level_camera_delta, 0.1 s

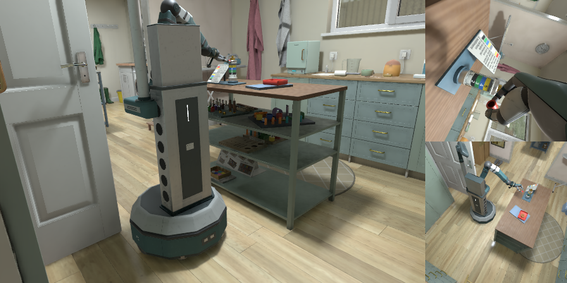R 105 59 1988, 88 39 26, -22 -14 96, 9, tips 15 29 124, 15 62 126, 6 45 63. Base. Camera 1050, -1 30 95, 100 4 0

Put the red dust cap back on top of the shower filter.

R511477526501496480491t501509498i501492498m500500500 B500500500
